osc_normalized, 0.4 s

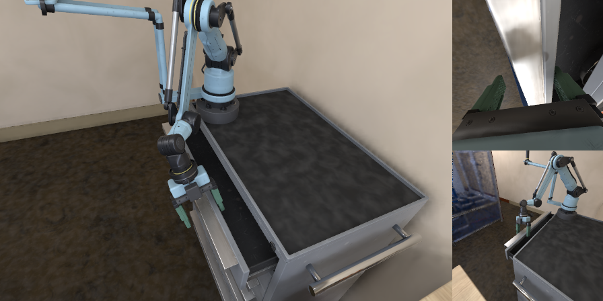R 375 -189 56, 33 25 -91, -1 96 27, 87. Camera 765 -334 630, -68 34 -65, 40 91 6

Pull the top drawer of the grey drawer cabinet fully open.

[0.004, -0.592, 0.037, -0.232, 0.069, 0.017, -0.82]
